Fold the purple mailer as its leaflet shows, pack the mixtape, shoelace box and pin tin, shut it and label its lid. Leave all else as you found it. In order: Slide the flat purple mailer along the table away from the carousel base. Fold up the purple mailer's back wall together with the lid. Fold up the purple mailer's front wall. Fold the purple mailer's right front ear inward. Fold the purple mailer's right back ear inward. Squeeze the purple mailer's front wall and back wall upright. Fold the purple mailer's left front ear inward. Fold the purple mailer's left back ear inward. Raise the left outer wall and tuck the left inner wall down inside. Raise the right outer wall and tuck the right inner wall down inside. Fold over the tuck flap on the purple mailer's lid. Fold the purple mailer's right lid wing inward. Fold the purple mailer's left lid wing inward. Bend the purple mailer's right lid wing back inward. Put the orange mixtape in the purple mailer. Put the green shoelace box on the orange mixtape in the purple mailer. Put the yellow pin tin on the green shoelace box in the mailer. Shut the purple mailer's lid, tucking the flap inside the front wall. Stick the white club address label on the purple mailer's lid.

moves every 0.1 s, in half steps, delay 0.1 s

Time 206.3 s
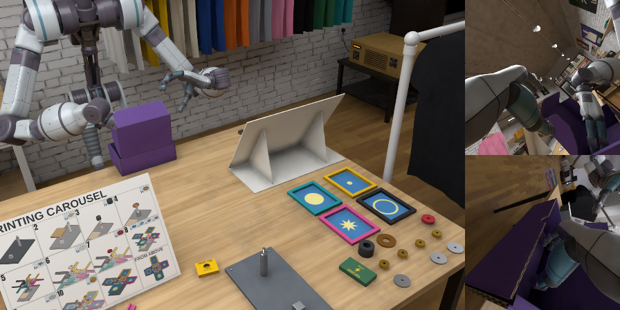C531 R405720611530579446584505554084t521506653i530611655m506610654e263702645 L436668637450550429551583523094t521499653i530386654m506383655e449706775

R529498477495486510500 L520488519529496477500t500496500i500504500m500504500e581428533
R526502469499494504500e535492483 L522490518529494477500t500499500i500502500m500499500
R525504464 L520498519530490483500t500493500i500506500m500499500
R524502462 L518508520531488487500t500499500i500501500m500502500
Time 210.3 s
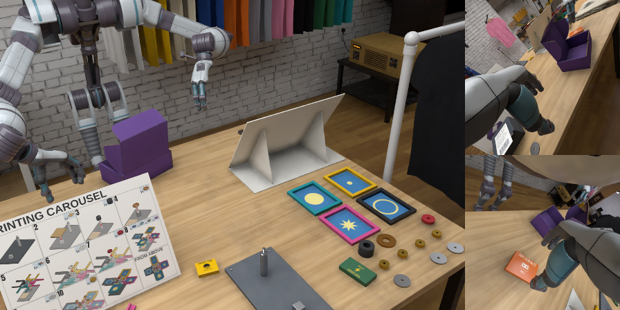C531 R358698531518598490548500588091t521502653i530613655m506614654e286650606 L462687662507599488507511599085t521495653i530389655m506389655e479664803

hold
hold
hold
hold
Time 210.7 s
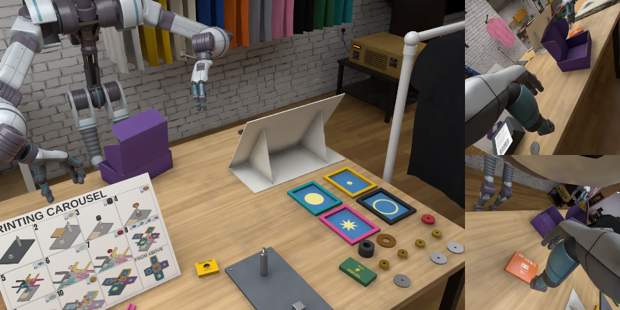C531 R357698531518598490548500588091t521502653i530613655m506614654e286650606 L461687662507599488507511599085t521495653i530389655m506389655e479664803

R511488503507504488500t500498500i500502500m500501500 L466502483495512491500
R523474506515508475500m500502500 L431502464491524484500
R525468507518510470500 L414502455490528480500
R525470507518510470500 L413504453487528479500
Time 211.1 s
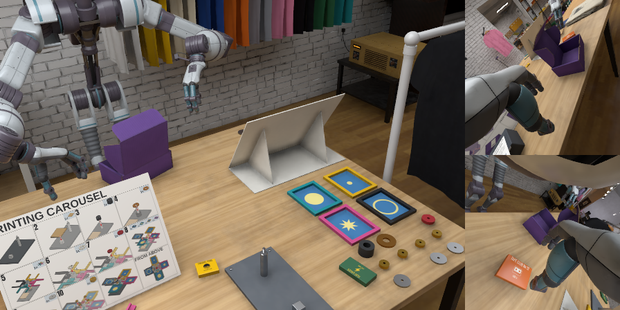C531 R362693533531595497551485584095t521501653i530615655m506616654e286652606 L450687656515597482522515597085t521495653i530389655m506389655e478670796

R526470509520508469500 L409504454486526479500
R526472511520508469500 L407504454486526481500
R528472509521508471500 L407504452487524483500
R526474509521508471500 L406506451487522483500
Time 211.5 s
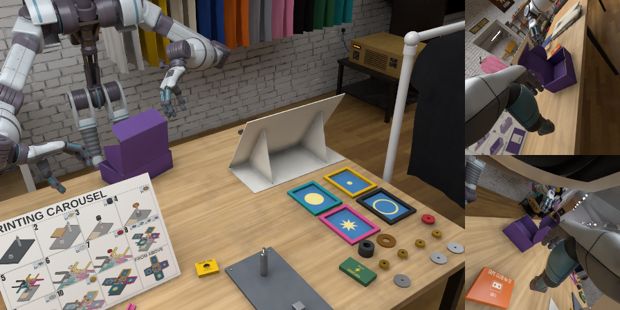C531 R367687535549587507551465578095t521500653i530615655m506616654e287654607 L433688647523593470540519590085t521495653i530389655m506389655e475677786

R526472509521508471500 L406504451487520485500
R526474509521508471500 L406506451488518487500
R526476511523508470500 L411506447488516489500
R525478514523506470500 L420510442490512488500
